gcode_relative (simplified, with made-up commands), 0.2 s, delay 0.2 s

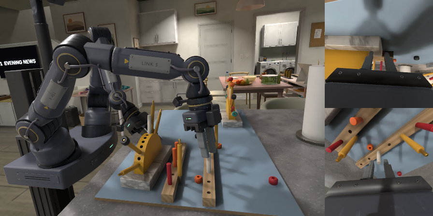R 644 -245 102, 15 -10 -98, 55 84 0, 25. L 450 -87 55, 70 -21 -68, 26 97 -2, 30. Base. Camera 648 -762 361, -23 94 -25, 97 22 -7

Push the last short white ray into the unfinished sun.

T1 G91 G1 X0.5 Y-0.6 Z-6.0
